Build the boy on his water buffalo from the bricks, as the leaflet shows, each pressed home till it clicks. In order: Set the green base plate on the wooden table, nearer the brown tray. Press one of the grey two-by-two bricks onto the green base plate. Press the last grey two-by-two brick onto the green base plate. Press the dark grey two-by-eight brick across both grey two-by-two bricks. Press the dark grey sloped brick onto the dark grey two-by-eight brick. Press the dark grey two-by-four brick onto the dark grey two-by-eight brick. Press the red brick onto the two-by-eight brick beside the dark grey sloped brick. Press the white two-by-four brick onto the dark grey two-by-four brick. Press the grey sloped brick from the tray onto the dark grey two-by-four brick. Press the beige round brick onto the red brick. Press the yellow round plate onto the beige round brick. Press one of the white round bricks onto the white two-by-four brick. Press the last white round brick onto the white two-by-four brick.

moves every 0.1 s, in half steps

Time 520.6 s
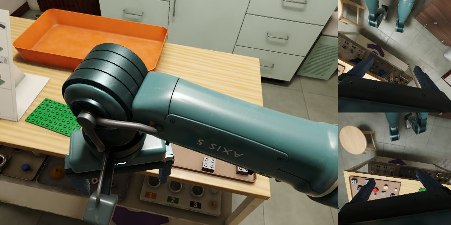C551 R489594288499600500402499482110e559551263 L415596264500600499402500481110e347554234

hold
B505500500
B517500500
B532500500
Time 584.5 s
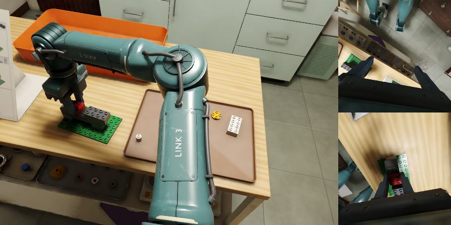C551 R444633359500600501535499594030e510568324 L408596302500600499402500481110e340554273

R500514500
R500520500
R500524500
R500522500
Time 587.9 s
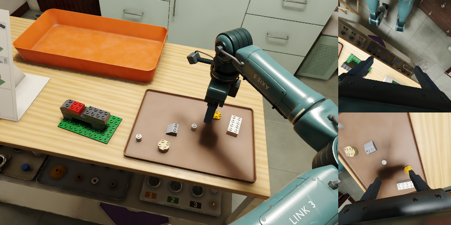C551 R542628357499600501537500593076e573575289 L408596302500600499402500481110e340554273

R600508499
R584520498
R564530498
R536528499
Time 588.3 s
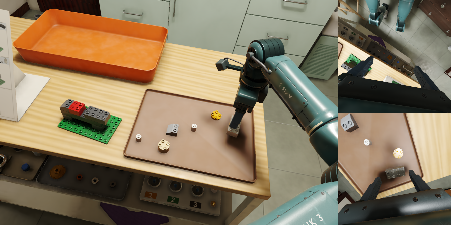C551 R559632356499600500538501593076e576579283 L408596302500600499402500481110e340554273

R514524501
R502514502
R500504500
hold
hold
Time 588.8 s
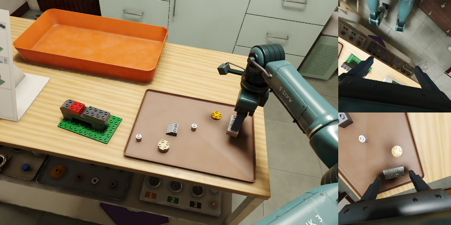C551 R560635356500600500538500593076e576580283 L407596302500600499402500481110e340553273

hold
R500504500
R498510498
R498518498502500498500
R500526498
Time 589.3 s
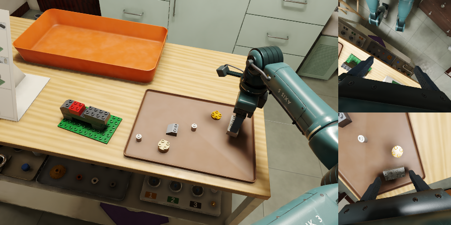C551 R560636356500600500538500593076e577580282 L408596302500600499402500481110e340553273

R500530496
R500530498
R500522500
R500514500
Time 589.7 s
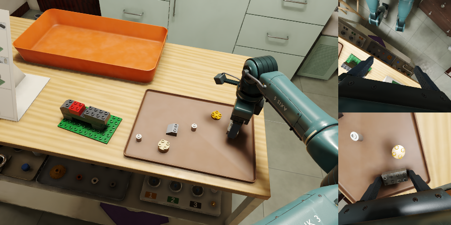C551 R560643356501600501538499593076e577582282 L408596302500600499402500481110e340553273

hold
hold
R500500500500500500460
R500500500500500500460
R500500500500500500460
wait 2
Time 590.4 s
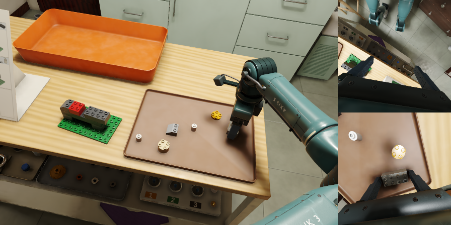C551 R560644355501600501538499593076e577582282 L408596302500600499402500481110e340553273

hold
R500500500500500500460
R500500500500500500490
R500500500500500500490
R500500500500500500490
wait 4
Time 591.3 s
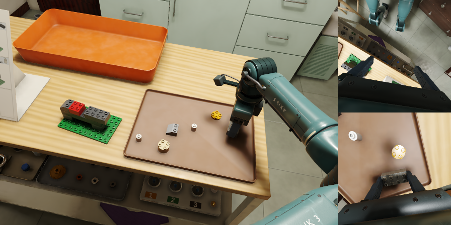C551 R560644355501600501538499593062e577582282 L408596302500600499402500481110e340553273

R500490500
R498478500
R494460501
R484446501e496484504
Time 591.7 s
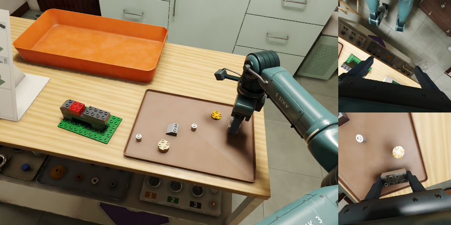C551 R559637356500600501538499593062e577581282 L408596302500600499402500481110e340553273

R458444500e493478511
R432450500
R412466500
R403482499
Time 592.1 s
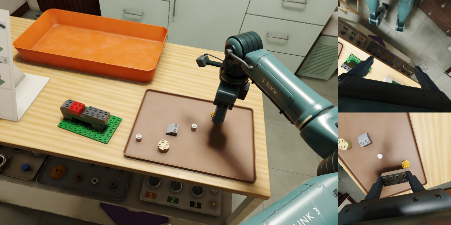C551 R543628356501600501538499593062e574577286 L407596302500600499402500481110e340553273

R401490499500498500500
R400492499e469474539
R400490499
R400488501
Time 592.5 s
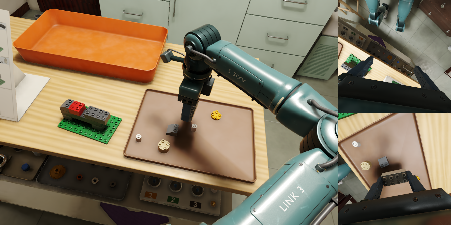C551 R521626356501600501537499593062e568572295 L407596302500600499402500481110e340554273

R400490501500498502500
R400490499
R401490499
R402490501e442476544
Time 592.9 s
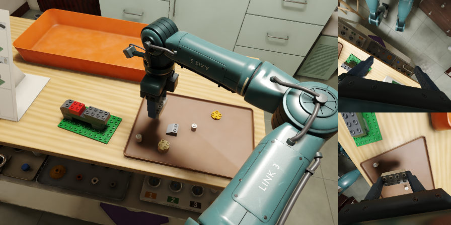C551 R498624356500600501536499593062e557568305 L408596302500600499402500481110e340554273

R402490501e436476542
R402490501500498502500e433482540
R402490501e431484536
R400490499
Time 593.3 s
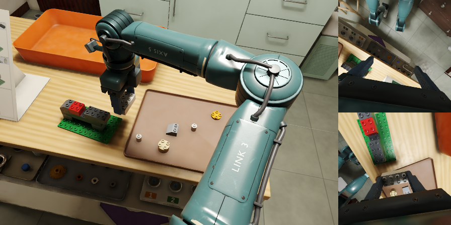C551 R476621356500600501535499594062e542563314 L408596302500600499402500481110e340553273

R401492499
R406494501
R420506501
R440520502
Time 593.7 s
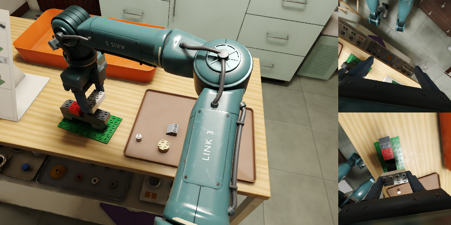C551 R457622356500600501535499594062e525562320 L407596302500600499402500481110e340554273

R468524501
R488520499500498500500
R498512498
R500504500
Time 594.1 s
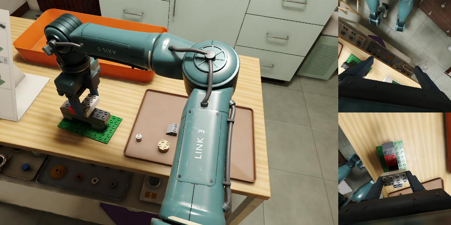C551 R454625356500600501534499594062e521564322 L408596302500600499402500481110e340554273

hold
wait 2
R502504500
R504508500
R506510497
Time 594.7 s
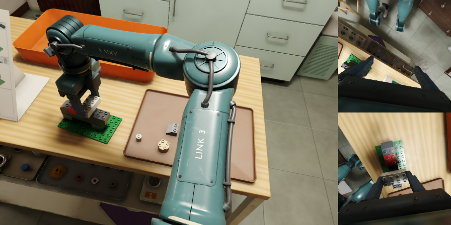C551 R454626356500600501535499594062e522564322 L407596302500600499402500481110e340554273

R504508498
R504506498500500498500
R504504498
R502504498
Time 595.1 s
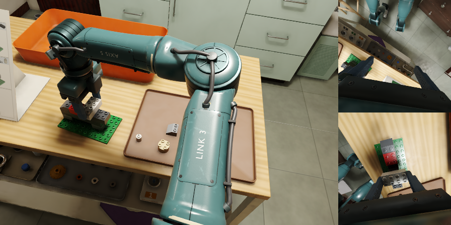C551 R455628355501600501534499594062e522565322 L407596302500600499402500481110e340554273

R502506498
R502510500
R500516500
R500522500
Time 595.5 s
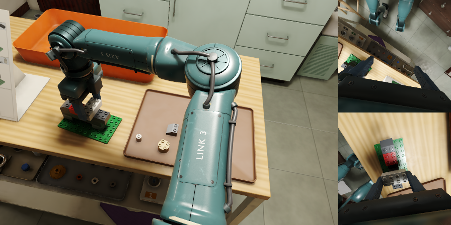C551 R455629355500600501535499594062e522565322 L408596302500600500402500481110e340554273

R500526500
hold
hold
hold
R500512500
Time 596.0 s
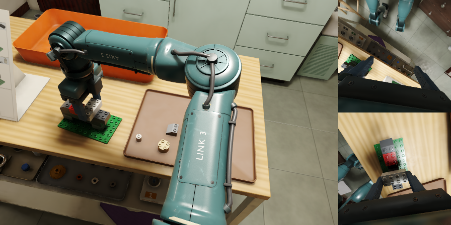C551 R455629355500600501535499594062e522565322 L408596302500600500402500481110e340554273

R500502500500500500511
R500500500
R500498500
hold
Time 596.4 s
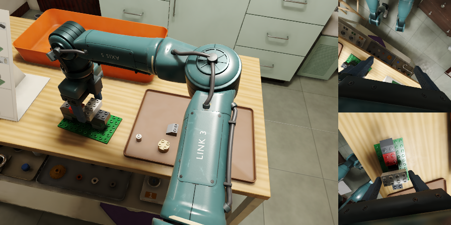C551 R455629355500600501535499594073e522565322 L407596302500600499402500481110e340554273

hold
hold
R502490500
R504478500500502500500
R510464499500512500500e507476491
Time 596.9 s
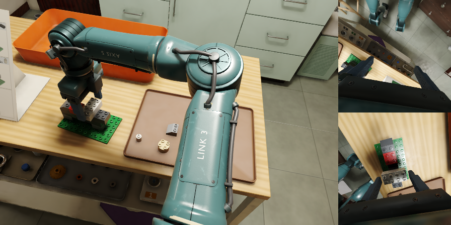C551 R456626355500600501535499594073e523564322 L408596302500600499402500481110e340554273

R520460498500526500500
R530468497500540500500
R536482499500552500471
R540494498500558500500
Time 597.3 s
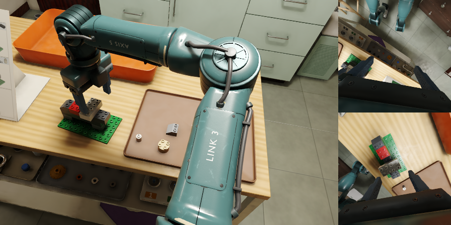C551 R462620355500600501560499580072e528560319 L408596302500600499402500481110e340553273

R542502496500558500500
R542506496500558500500
R540508496500558500500
R540510496500558498500e527494485
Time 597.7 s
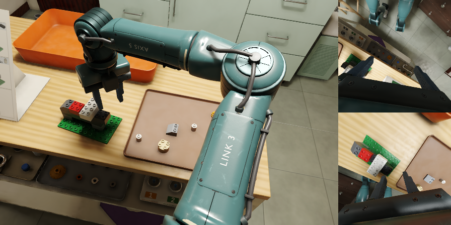C551 R470620354500600501586499550044e536559316 L408596302500600499402500481110e340553273

R540508496498558500500e527492483
R542508496500558500500
R542508498500558500500
R540508496500558500500
